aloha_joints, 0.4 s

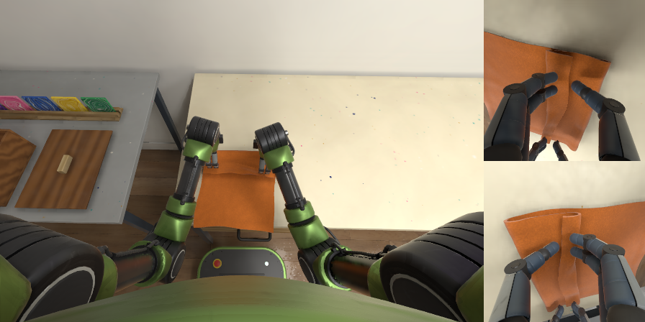R joints -22 1 112 -13 -85 -156, 459 -81 849, -17 1 -98, -98 7 18, 16, tips 0 -16 144, 12 17 146, -12 16 145. L joints -17 3 110 -8 -83 -164, 481 105 849, -17 0 -98, 98 -1 -17, 20, tips 0 19 145, 12 -18 146, -12 -17 146. Torso joints 618. Base. Head 0 63. Camera 96 0 1603, 45 0 -89, 0 -100 0
[-0.301, 0.048, 1.914, -0.144, -1.456, -2.867, 0.16, 0.000, 0.019, 0.145, 0.012, -0.018, 0.146, -0.012, -0.017, 0.146, -0.388, 0.017, 1.947, -0.226, -1.489, -2.715, 0.12, 0.000, -0.016, 0.144, 0.012, 0.017, 0.146, -0.012, 0.016, 0.145, 0.618, 0.000, 0.000, 0.000, 0.001, 1.100]

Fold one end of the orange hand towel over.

[-0.288, 0.094, 1.826, -0.137, -1.420, -2.873, 0.17, 0.000, 0.020, 0.146, 0.012, -0.019, 0.146, -0.012, -0.018, 0.146, -0.375, 0.045, 1.882, -0.219, -1.457, -2.719, 0.17, 0.000, -0.020, 0.145, 0.012, 0.018, 0.146, -0.012, 0.018, 0.147, 0.618, 0.000, 0.000, 0.000, 0.002, 1.100]
